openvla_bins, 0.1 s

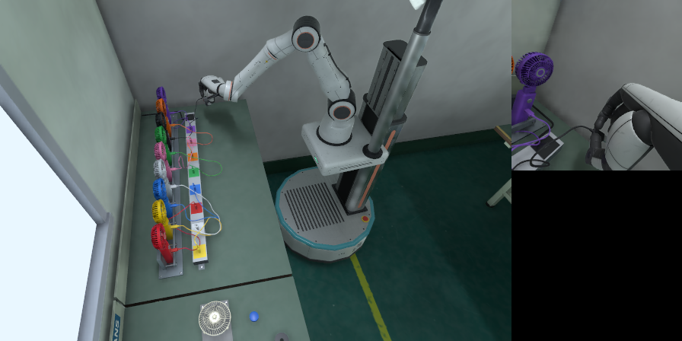R -274 -381 1617, -37 35 86, -40 -90 19, 1, tips 24 50 155, 26 82 157, 9 63 93, -14 59 83, -31 58 75. Base. Camera 1137, -1 -64 -77

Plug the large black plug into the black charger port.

126 131 130 119 136 135 1 128 128 128 128 128 128 128 128 128 128 128 128 128 128 128 128 128 128
